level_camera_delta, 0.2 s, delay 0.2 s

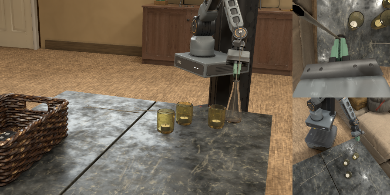R 405 416 1720, -14 76 -63, -99 -7 14, 3. Camera 1097, 1 30 95, 100 -2 0

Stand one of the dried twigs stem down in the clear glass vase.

R500500500500500500516
